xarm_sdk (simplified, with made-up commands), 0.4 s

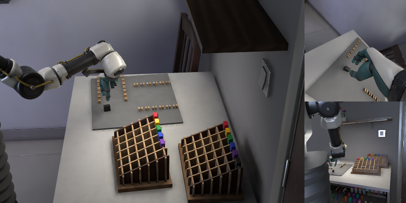R 560 -179 86, 1 4 -100, 36 93 4, 25, tips 15 27 124, 24 66 125, 6 67 126, -10 40 66, -21 40 59. Base. Camera -292 -1584 1067, 52 67 -53, 79 -62 -1
arm.set_servo_cartesian([560.2, -179.3, 86.0, 177.5, -0.3, 158.6])
arm.set_gripper_position(224)
arm.move_thumb(15.2, 26.5, 124.4)
arm.move_index(23.5, 66.4, 125.3)
arm.move_middle(5.9, 67.3, 125.6)
arm.move_ring(-9.7, 40.0, 65.7)
arm.move_little(-21.0, 39.6, 59.2)
base.move(0.0, 0.0, 0.0)

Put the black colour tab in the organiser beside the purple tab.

arm.set_servo_cartesian([561.0, -174.4, 76.4, 177.1, 0.1, 159.9])
arm.set_gripper_position(228)
arm.move_thumb(15.4, 26.5, 124.4)
arm.move_middle(5.9, 67.2, 125.7)
arm.move_ring(-9.8, 40.4, 65.6)
arm.move_little(-20.7, 39.6, 59.3)
base.move(0.2, 0.1, 0.0)
